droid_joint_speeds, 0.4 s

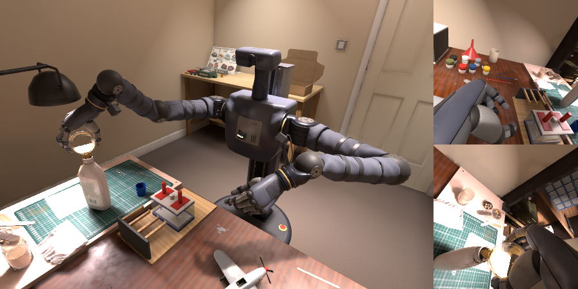R joints 96 13 -45 47 23 -103 24, 718 -257 233, -8 -24 -97, 94 -33 0, 57, tips 15 10 124, 21 81 125, 4 82 125, -12 80 122, -28 79 109. L joints 91 74 -80 115 89 -37 73, 554 200 164, 14 -81 -58, -99 -17 -1, 14, tips 15 -26 124, 15 -67 126, 6 -44 74, -10 -40 66, -22 -39 59. Torso joints 459. Base. Camera 995 459 593, -72 -52 -47, -60 80 4

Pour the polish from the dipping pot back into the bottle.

[0.03, -0.04, -0.09, -0.05, -0.03, 0.03, -0.18, 0.57, 0.000, 0.000, 0.000, 0.000, 0.000, 0.000, 0.000, 0.000, 0.000, 0.000, 0.000, 0.000, 0.000, 0.000, 0.000, 0.00, 0.00, 0.00, 0.00, 0.00, 0.00, 0.00, 0.86, 0.000, 0.000, 0.000, 0.000, 0.000, 0.000, 0.000, 0.000, 0.000, 0.000, 0.000, 0.000, 0.000, 0.000, 0.000, 0.000, 0.000, 0.000, 0.000]
